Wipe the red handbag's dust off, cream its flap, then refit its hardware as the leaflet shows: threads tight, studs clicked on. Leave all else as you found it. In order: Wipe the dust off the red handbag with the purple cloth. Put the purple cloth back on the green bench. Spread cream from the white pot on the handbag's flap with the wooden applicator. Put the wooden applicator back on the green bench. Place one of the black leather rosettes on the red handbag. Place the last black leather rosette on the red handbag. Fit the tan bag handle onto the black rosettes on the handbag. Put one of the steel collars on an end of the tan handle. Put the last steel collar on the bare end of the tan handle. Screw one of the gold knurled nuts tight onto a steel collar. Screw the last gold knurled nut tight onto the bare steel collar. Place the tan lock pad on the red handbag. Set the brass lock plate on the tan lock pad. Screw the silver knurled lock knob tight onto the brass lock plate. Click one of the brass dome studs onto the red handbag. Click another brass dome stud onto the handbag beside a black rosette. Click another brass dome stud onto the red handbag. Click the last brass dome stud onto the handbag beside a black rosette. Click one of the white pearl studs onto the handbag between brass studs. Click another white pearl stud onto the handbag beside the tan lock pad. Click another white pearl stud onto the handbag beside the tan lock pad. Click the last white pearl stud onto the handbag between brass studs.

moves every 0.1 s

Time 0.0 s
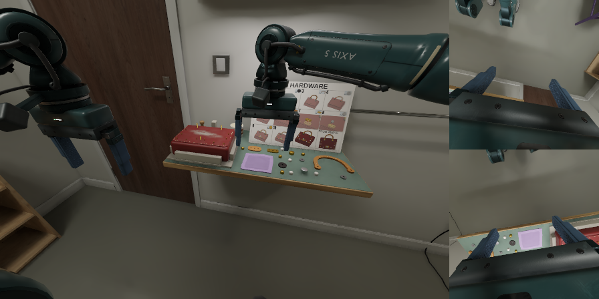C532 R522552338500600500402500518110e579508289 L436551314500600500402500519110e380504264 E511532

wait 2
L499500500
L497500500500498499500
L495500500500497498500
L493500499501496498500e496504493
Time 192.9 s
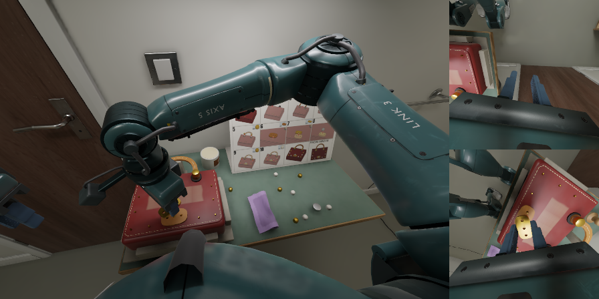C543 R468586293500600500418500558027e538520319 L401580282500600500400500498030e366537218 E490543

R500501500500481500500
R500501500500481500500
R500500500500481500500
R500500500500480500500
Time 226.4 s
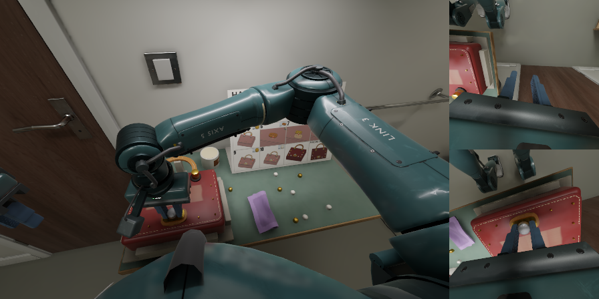C543 R468594294500600500400500492023e537531321 L401580282500600500400500498030e365537217 E490543

R499500499500520500500
R499500499500519500500
R499500499500519500500
R499500499500521500500
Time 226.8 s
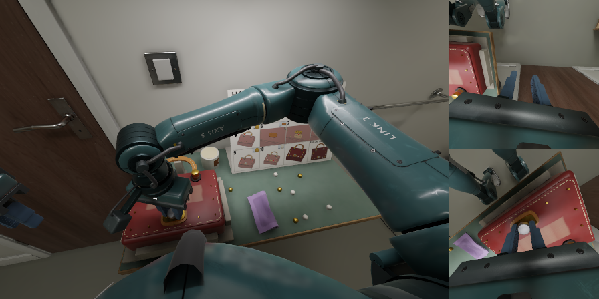C543 R468594294500600500401500517023e537530321 L401580282500600500400500498030e365537217 E490543

R498500499500534500500
R498500499500548500500
R498500499500556500500
R498500499500557500500
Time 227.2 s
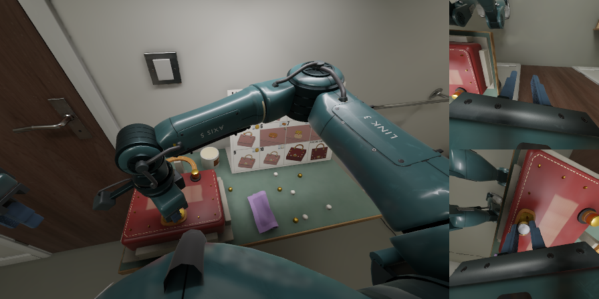C543 R468594294500600500430500571023e537529321 L401580282500600500400500498030e365537218 E490543

R498500499500557501500e499493499
R498500499500557501500
R497500500500557501500
R497500500500558501500
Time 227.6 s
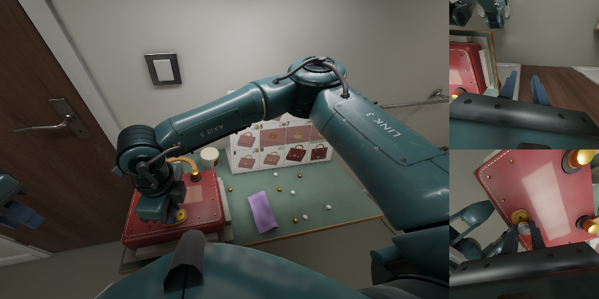C543 R468595293501600500505500600023e537527320 L401580282500600500400500498030e365537218 E490543

R497500500500557501500
R497500501500557501500e499491498
R497499501501557500500
R498499501501557500500
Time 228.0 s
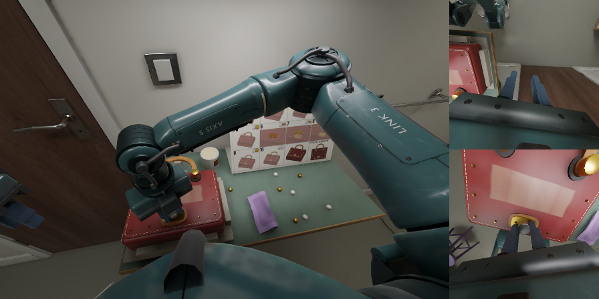C543 R468595293500600500577500564023e536524320 L401580282500600500400500498030e365537218 E490543

R498499501501558501500
R498499501501558500500
R498499501501557500500
R498499501500554500500
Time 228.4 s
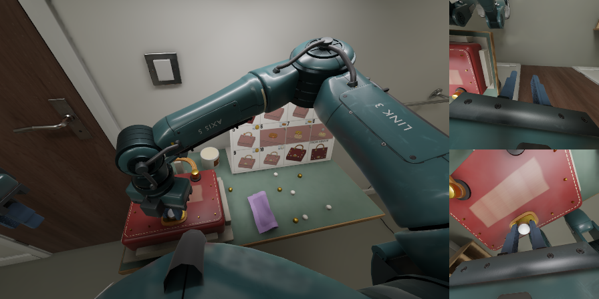C543 R468595293500600500597500477023e536521319 L401580282500600500400500498030e365537217 E490543

R499499501500542500500
R499499501500528500500
R499499501501521500500
R499499501501519500500
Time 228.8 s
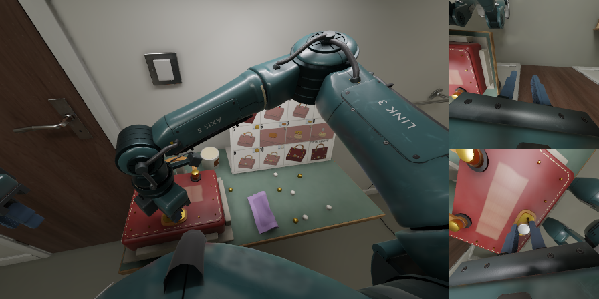C543 R468595293500600500579500439023e536519318 L401580282500600500400500498030e366537217 E490543

R499499501500519500500
R499499501500518500500
R499499501500511500500
R499499501500504500500
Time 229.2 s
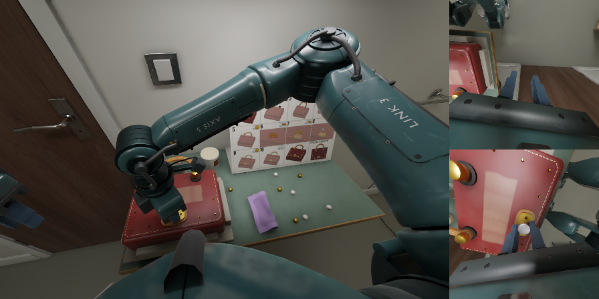C543 R468595293500600500565500424023e535518318 L401580282500600500400500498030e365537218 E490543

hold
hold
R499499501500477500510
R499499501500454500509
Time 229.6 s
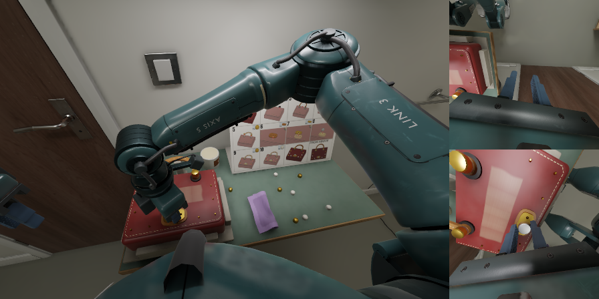C543 R467595293500600500580500439031e535518318 L401580282500600500400500498030e366537218 E490543

R500500500500442500500
R501500500500443500500
R501500500500443500500
R500500500500443500500
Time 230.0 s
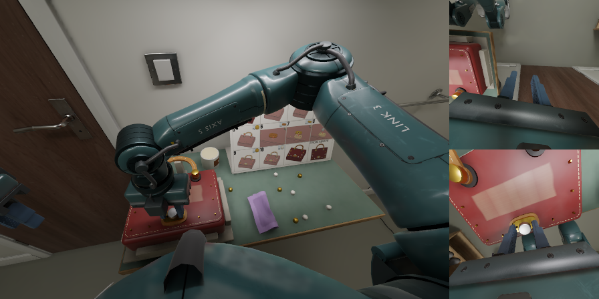C543 R467595293500600500598500518032e536522319 L401580282500600500400500498030e366537217 E490543

R500500500500442500500
R500500500500443500500
R500500500500443500500
R500501500500443500500e501504501
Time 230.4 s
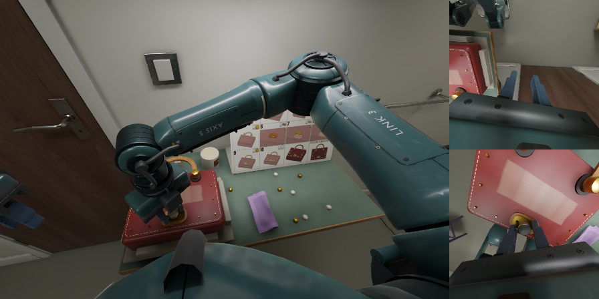C543 R467595293500600500553500585032e537526320 L401580282500600500400500498030e366537217 E490543

R500501500500443500500
R500500500500443500500
R500500500500443500500
R500500500500442500500
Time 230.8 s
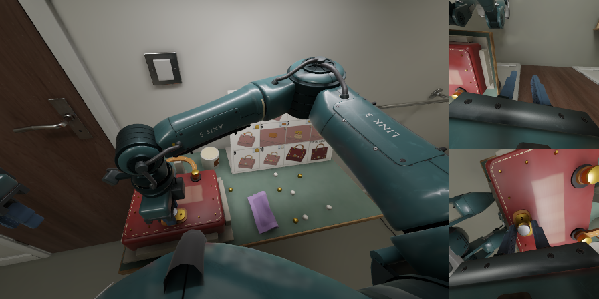C543 R467595293500600500473500596032e537528320 L401580282500600500400500498030e366537217 E490543

R500500499500443500500
R500500500500443500500
R500500500500443500500
R500500500499443500500
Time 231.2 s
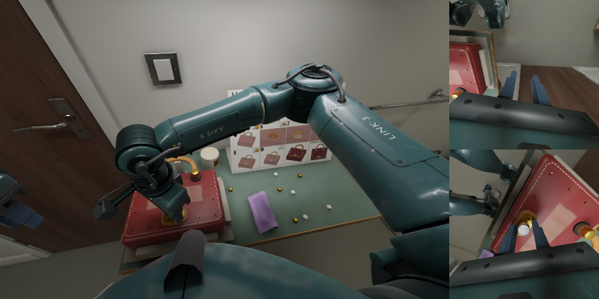C543 R467595293500600500411500545032e537530321 L401580282500600500400500498030e366537217 E490543

R500500500500443500500
R500500500500442500500
R500500500500442500500
R500500500500443500500
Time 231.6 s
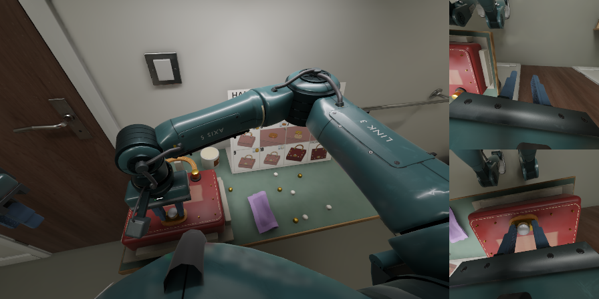C543 R467595293500600500407500464032e537532321 L401580282500600500400500498030e366537218 E490543

R500500500500443500500
R500500500500443500500
R500500500500443500500
R500500500500443500500
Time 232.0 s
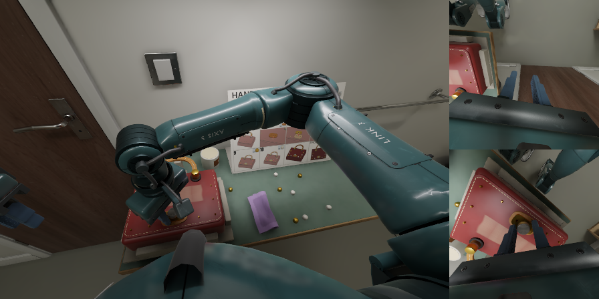C543 R467595293500600500463500407032e538534321 L401580282500600500400500498030e366537217 E490543

R500500500500443500500
R500500500500446500500
R500500500500466500500
R500500500500487500500
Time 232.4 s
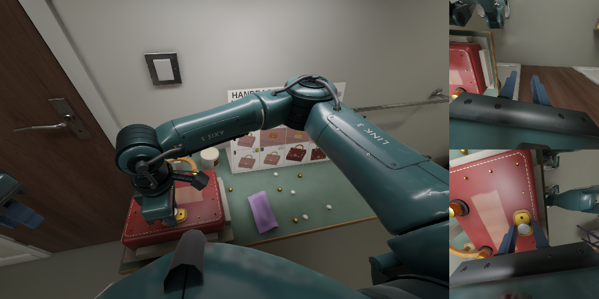C543 R467594293500600500523500403032e538535321 L401580282500600500400500498030e366537217 E490543

hold
hold
R500500500500523500468
R500500500500546500500e498495499
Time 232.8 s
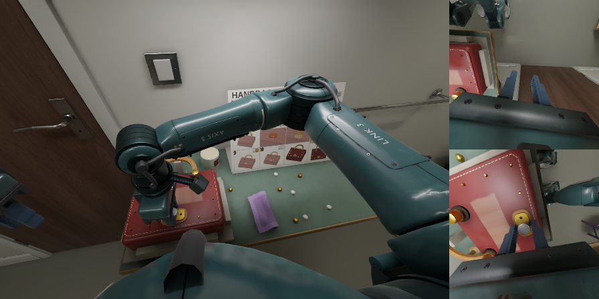C543 R467595293500600500502500400025e538535321 L401580282500600500400500498030e366537217 E490543

R500500500500556500500
R500500500500557500500
R500500500500557499500
R500500499500557499500
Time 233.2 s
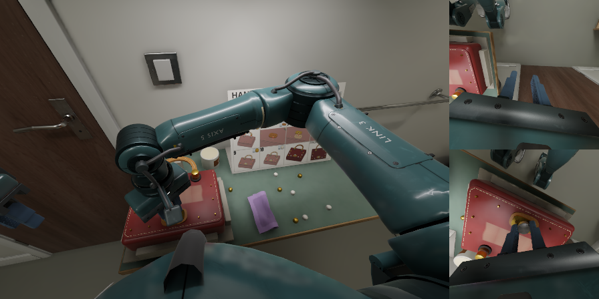C543 R467595294500600500428500431023e537533321 L401580282500600500400500498030e365537217 E490543

R500500499500557500500
R500500499500555500500
R499500499500542500500
R499500499500528500500e498495499
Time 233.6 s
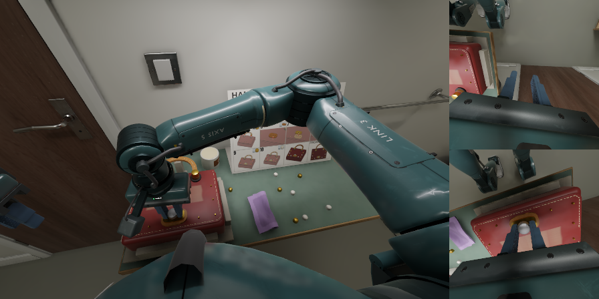C543 R468595294500600500400500492023e538532321 L401580282500600500400500498030e365537217 E490543

R499500499500520500500
R499500499500518500500
R499500499500519500500
R499500499500521500500
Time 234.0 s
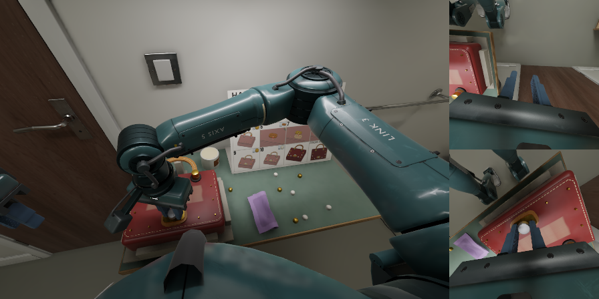C543 R468595294500600500402500521023e538531321 L401580282500600500400500498030e365537217 E490543

R498500499500534500500
R498500499500548500500
R498500499500556500500
R498500499500555500500
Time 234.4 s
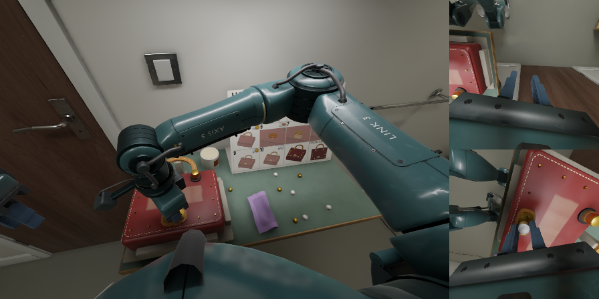C543 R468595293500600500438500578023e537530321 L401580282500600500400500498030e365537217 E490543

R498500499500542500500
R497500500500527501500
R497500500500521501500e499495499
R497500500500519501500
